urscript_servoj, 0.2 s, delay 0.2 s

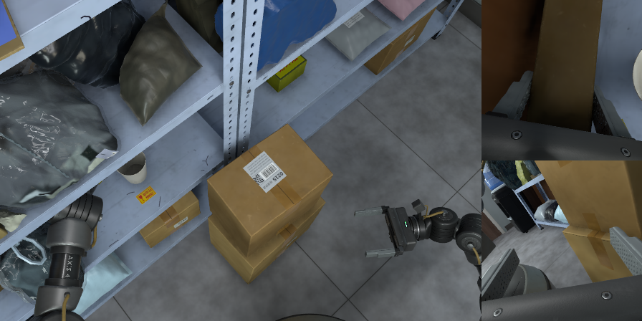R joints 46 36 -31 106 -60 33 -109, 475 -80 434, -16 98 -7, 96 14 -26, 110. L joints -14 125 12 87 -38 8 -117, 609 630 607, 77 16 -62, -46 -54 -71, 64. Torso joints 78. Camera 152 269 1646, 39 0 -92, 7 -100 3
servoj([0.8085, 0.6299, -0.5463, 1.8467, -1.0517, 0.5748, -1.8980]) # right
rq_move(0) # right
servoj([-0.2462, 2.1828, 0.2058, 1.5173, -0.6561, 0.1482, -2.0473]) # left
rq_move(106) # left
set_torso([0.078])

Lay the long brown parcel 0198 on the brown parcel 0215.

servoj([0.8080, 0.6301, -0.5462, 1.8479, -1.0515, 0.5739, -1.8976]) # right
servoj([-0.2236, 2.1644, 0.2029, 1.5347, -0.6442, 0.1230, -2.0503]) # left
rq_move(123) # left
